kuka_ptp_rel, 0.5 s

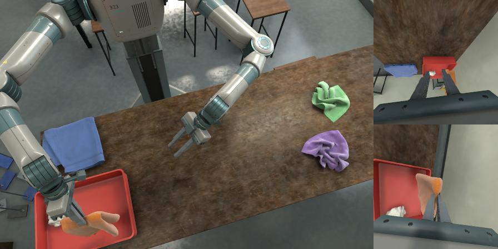R joints 98 37 -100 64 -95 63 -60, 873 -348 355, 47 0 -88, 88 0 47, 9. L joints 70 37 -74 95 -87 50 -26, 689 26 279, 19 -72 -67, 97 26 0, 39. Torso joints 935. Base. Camera 1012 27 1238, -40 7 -91, 27 96 -4

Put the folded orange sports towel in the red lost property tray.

R: PTP_REL {A1 -3.02, A2 0.80, A3 -0.62, A4 1.53, A5 -2.10, A6 -3.12, A7 1.76}
R: GRIP(4.5)
